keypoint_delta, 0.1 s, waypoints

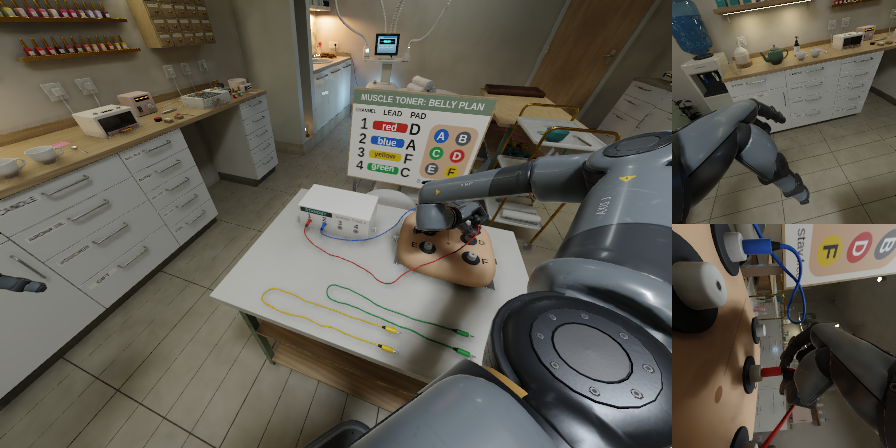R 445 476 507, 78 59 -21, 48 -35 81, 0, tips 14 42 105, 24 48 106, 6 45 63, -14 42 57. L -566 328 223, 6 88 48, 97 6 -22, 71, tips 17 13 122, 29 -105 124, 6 -44 75, -13 -40 67. Base. Head -27 42. Camera 594, 0 67 74, 100 0 0

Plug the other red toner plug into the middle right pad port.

R496498499499500496502498503t505511494i499487493m500500500r500500500 L500501502505500498497500500t500500500i500499500m500500500r500500500 B500500500 E501500
